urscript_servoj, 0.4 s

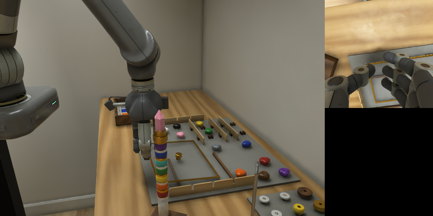R joints 27 23 18 124 -21 41 -104, 487 -80 118, 0 2 -100, -2 100 2, 13, tips 0 -19 176, 30 17 178, 0 17 178, -30 17 178. Torso joints 744. Base. Camera 555 -752 486, -3 94 -35, 100 2 -3
servoj([0.4784, 0.3930, 0.3187, 2.1582, -0.3658, 0.7211, -1.8164])
rq_move(233)
set_thumb([0.000, -0.019, 0.176])
set_index([0.030, 0.017, 0.178])
set_middle([0.000, 0.017, 0.178])
set_ring([-0.030, 0.017, 0.178])
set_torso([0.744])
set_base([0.000, 0.000, 0.0000])

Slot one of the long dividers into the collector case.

servoj([0.5513, 0.5892, 0.3466, 1.8614, -0.4085, 0.8843, -2.0701])
set_thumb([0.000, -0.020, 0.175])
set_base([0.000, 0.000, 0.0004])
